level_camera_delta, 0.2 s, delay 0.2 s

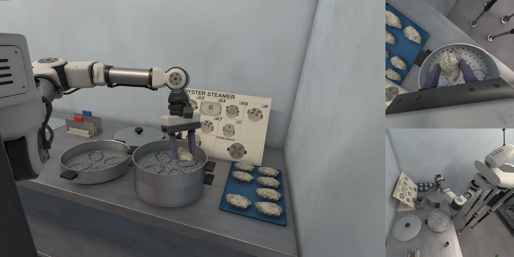R -9 324 610, 13 97 -20, -85 1 -52, 48. Base. Camera 483, 2 37 93, 100 -6 0

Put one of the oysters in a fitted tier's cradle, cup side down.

R490505499500506501490 B500500500
